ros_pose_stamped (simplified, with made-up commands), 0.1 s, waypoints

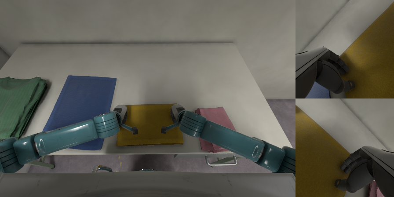R 380 -125 821, -3 0 -100, 100 0 -3, 28, tips 15 25 124, 21 68 125, 4 68 125. L 377 113 821, -3 0 -100, -100 0 3, 27, tips 15 -26 124, 21 -68 125, 4 -68 125. Base. Head 0 57. Camera 114 0 1425, 54 0 -84, 0 -100 0
right_pose: {position: {x: 0.3796, y: -0.1252, z: 0.8212}, orientation: {x: -0.708, y: -0.706, z: 0.012, w: 0.011}}
right_gripper: {position: 0.0278}
right_thumb: {thumb_x: 0.0151, thumb_y: 0.0253, thumb_z: 0.1242}
right_index: {index_x: 0.0210, index_y: 0.0678, index_z: 0.1252}
right_middle: {middle_x: 0.0042, middle_y: 0.0684, middle_z: 0.1252}
left_pose: {position: {x: 0.3769, y: 0.1125, z: 0.8213}, orientation: {x: 0.706, y: -0.708, z: -0.012, w: 0.011}}
left_gripper: {position: 0.0272}
left_thumb: {thumb_x: 0.0149, thumb_y: -0.0259, thumb_z: 0.1244}
left_index: {index_x: 0.0209, index_y: -0.0678, index_z: 0.1251}
left_middle: {middle_x: 0.0040, middle_y: -0.0683, middle_z: 0.1250}
base: {forward: 0.0000, left: 0.0000, turn_left: 0.000}
head: {pan: 0.000, tilt: 0.998}

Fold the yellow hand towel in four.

right_pose: {position: {x: 0.3767, y: -0.1251, z: 0.8201}, orientation: {x: -0.708, y: -0.706, z: 0.014, w: 0.014}}
right_gripper: {position: 0.0408}
right_thumb: {thumb_x: 0.0150, thumb_y: 0.0185, thumb_z: 0.1242}
right_index: {index_x: 0.0210, index_y: 0.0757, index_z: 0.1250}
right_middle: {middle_x: 0.0041, middle_y: 0.0751, middle_z: 0.1250}
left_pose: {position: {x: 0.3739, y: 0.1125, z: 0.8202}, orientation: {x: 0.706, y: -0.708, z: -0.014, w: 0.012}}
left_gripper: {position: 0.0412}
left_thumb: {thumb_x: 0.0154, thumb_y: -0.0182, thumb_z: 0.1244}
left_index: {index_x: 0.0209, index_y: -0.0753, index_z: 0.1261}
left_middle: {middle_x: 0.0040, middle_y: -0.0750, middle_z: 0.1259}
base: {forward: 0.0000, left: 0.0005, turn_left: 0.000}
head: {pan: 0.000, tilt: 0.990}
